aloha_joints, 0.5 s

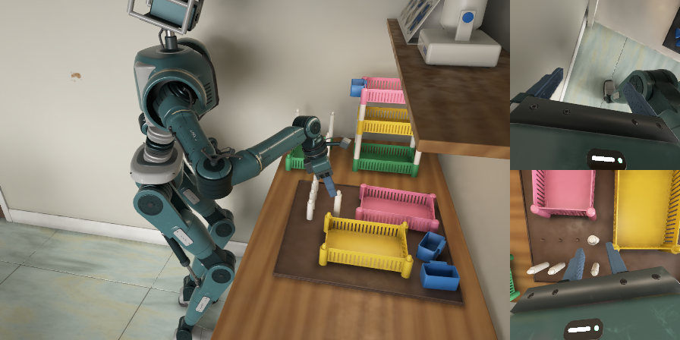R joints 49 65 -48 111 -120 82 44, 492 -342 930, 39 -4 -92, -9 -100 1, 40. L joints -40 1 22 97 -143 47 -47, 167 331 560, 35 -11 -93, -17 -98 6, 110. Torso joints 390. Base. Camera 223 -1310 1554, 4 87 -50, 100 -6 -2
[-0.689, 0.013, 0.391, 1.697, -2.497, 0.818, -0.813, 1.00, 0.851, 1.136, -0.841, 1.938, -2.097, 1.439, 0.762, 0.36, 0.390, 0.000, 0.000, 0.000]

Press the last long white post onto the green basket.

[-0.689, 0.013, 0.391, 1.698, -2.498, 0.818, -0.813, 1.00, 0.817, 1.106, -0.861, 1.899, -2.157, 1.380, 0.769, 0.36, 0.390, 0.000, 0.000, 0.000]
